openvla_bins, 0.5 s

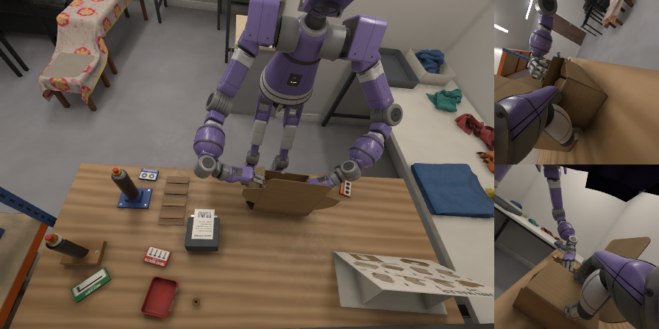R 26 73 935, 42 50 76, 91 -20 -38, 49, tips 15 15 124, 21 80 125, 4 79 125, -12 80 121. L 269 153 1031, -32 83 45, 95 27 18, 5, tips 13 -38 122, 21 -58 123, 5 -60 124, -12 -60 121. Base. Camera 937, 12 -53 -84

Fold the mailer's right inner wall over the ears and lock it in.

148 143 151 130 77 158 134 128 127 129 128 126 128 128 127 128 128 127 128 128 128 128 128 128 128 1 128 128 128 128 128 128 128 128 128 128 128 128 128 128 128
